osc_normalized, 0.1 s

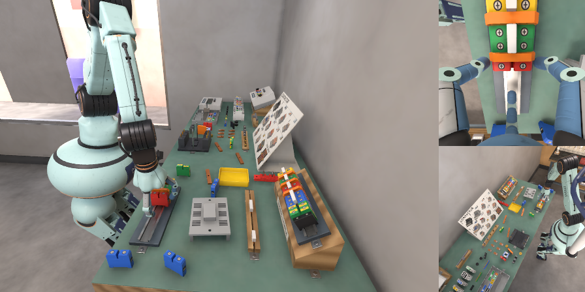R 224 -309 873, 3 19 -98, 77 -63 -10, 76, tips 0 -46 147, 40 23 147, -39 22 146. Base. Camera 369 -856 1328, 8 90 -44, 100 -8 1

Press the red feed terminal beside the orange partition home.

[0.001, -0.001, 0.032, -0.020, -0.004, 0.000, -0.05, 0.000, 0.000, 0.000, -0.006, 0.000, 0.000, 0.000, 0.000, 0.000, 0.000, 0.000, 0.000]
